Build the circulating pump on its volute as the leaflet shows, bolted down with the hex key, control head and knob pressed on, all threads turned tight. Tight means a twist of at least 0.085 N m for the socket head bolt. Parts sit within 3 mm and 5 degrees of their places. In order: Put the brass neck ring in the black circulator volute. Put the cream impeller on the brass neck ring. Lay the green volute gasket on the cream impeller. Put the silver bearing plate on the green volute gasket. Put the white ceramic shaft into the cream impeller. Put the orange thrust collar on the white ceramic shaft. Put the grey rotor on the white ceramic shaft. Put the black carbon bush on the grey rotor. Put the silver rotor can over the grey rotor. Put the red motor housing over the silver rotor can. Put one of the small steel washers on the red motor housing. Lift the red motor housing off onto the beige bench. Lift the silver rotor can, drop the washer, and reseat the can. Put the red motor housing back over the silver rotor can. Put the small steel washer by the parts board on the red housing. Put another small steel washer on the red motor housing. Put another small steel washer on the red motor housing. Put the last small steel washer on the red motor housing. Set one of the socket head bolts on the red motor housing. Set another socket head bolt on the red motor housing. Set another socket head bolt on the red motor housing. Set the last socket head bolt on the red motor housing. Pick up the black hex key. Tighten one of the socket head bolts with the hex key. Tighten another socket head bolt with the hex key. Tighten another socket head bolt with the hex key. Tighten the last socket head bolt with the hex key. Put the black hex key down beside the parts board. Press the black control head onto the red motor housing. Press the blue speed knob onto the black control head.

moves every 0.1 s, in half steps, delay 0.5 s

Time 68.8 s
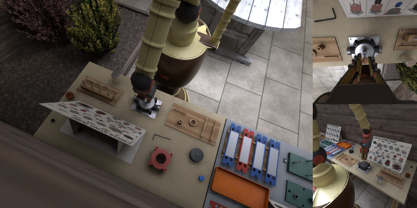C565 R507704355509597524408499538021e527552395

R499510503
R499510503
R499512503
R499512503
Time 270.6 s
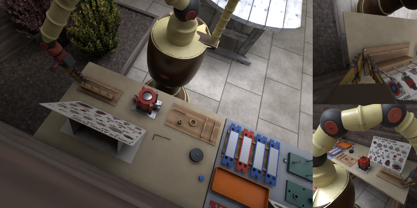C565 R410731394534593486585463464017e458591423

hold
hold
hold
hold
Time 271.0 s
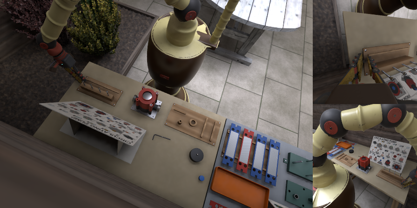C565 R410730394534593486585463464017e458591423

hold
R504498503
R504500503500498500483
hold
R504500503500500500500
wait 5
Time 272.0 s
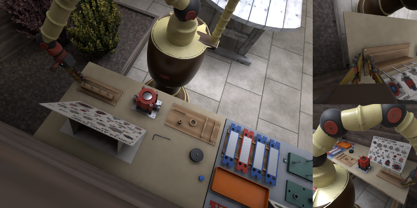C565 R410730394534593486586463464017e458591423

hold
hold
hold
hold
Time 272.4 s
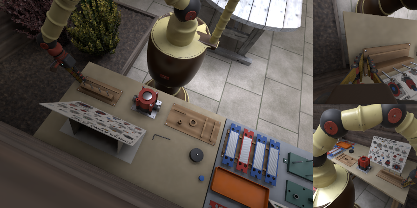C565 R410731394535593486586463464008e458591423

R500504500
R500502500
R501500502
R501498502
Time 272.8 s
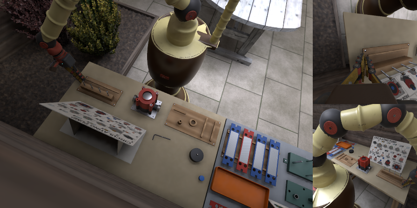C565 R410730394535593486585462464001e458591423

R501496502
R501494502
R501490502
R503488501
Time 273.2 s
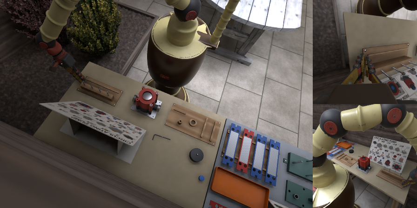C565 R410730394535593486585462464001e458591423

R503488501
hold
hold
hold
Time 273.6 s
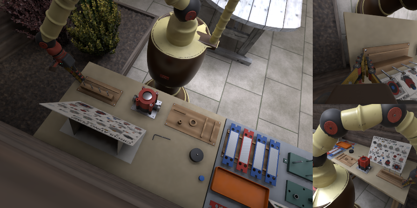C565 R410730394535593486585463464001e458590423

R501480502
R504458503
R514422497499496503500
R533398489502492504500
R557390475504486507500
